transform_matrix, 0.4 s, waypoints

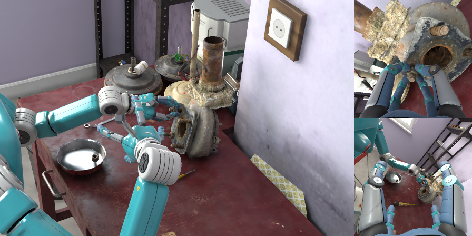R 371 -269 377, 16 94 -29, 96 -23 -19, 126, tips 0 -73 123, 72 0 123, 0 72 123, -72 0 123. L 675 54 121, 92 -23 -31, -26 -96 -8, 19, tips 0 15 124, 17 0 124, 0 -17 123, -15 0 123. Camera -99 -1242 1227, 41 68 -60, 87 -49 5
right matrix: 0.245 0.955 0.165 0.371 0.245 -0.226 0.943 -0.269 0.938 -0.191 -0.289 0.377; gripper: 0.126; thumb: 0.000 -0.073 0.123; index: 0.072 0.000 0.123; middle: 0.000 0.072 0.123; ring: -0.072 0.000 0.123
left matrix: 0.279 -0.262 0.924 0.675 -0.153 -0.962 -0.227 0.054 0.948 -0.078 -0.308 0.121; gripper: 0.019; thumb: 0.000 0.015 0.124; index: 0.017 0.000 0.124; middle: 0.000 -0.017 0.123; ring: -0.015 0.000 0.123

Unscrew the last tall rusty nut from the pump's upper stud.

right matrix: 0.245 0.955 0.165 0.372 0.245 -0.226 0.943 -0.269 0.938 -0.190 -0.289 0.377
left matrix: 0.041 -0.376 0.926 0.676 -0.740 -0.634 -0.225 0.055 0.671 -0.676 -0.304 0.122; gripper: 0.036; thumb: 0.000 0.026 0.123; index: 0.026 0.000 0.123; middle: 0.000 -0.026 0.123; ring: -0.024 0.000 0.123
